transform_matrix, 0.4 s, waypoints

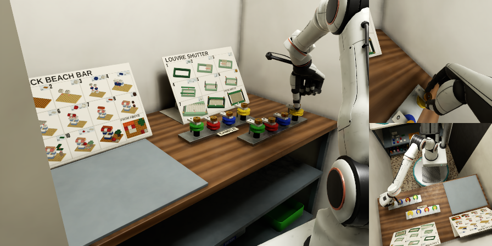R 631 -452 912, 1 -1 -100, 36 -93 2, 6, tips 12 46 177, 31 84 179, 9 63 98, -14 60 88, -31 57 80. Base. Camera -155 471 1330, 81 -41 -41, -45 -89 -1
matrix: 0.931 0.364 0.007 0.631 0.365 -0.931 -0.014 -0.452 0.002 0.016 -1.000 0.912; gripper: 0.006; thumb: 0.012 0.046 0.177; index: 0.031 0.084 0.179; middle: 0.009 0.063 0.098; ring: -0.014 0.060 0.088; little: -0.031 0.057 0.080
base: 0.000 0.000 0.000

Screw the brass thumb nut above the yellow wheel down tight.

matrix: 0.931 0.364 0.008 0.631 0.364 -0.931 -0.013 -0.452 0.002 0.015 -1.000 0.911; gripper: 0.000; thumb: 0.024 0.049 0.176; index: 0.023 0.082 0.177; little: -0.030 0.057 0.079
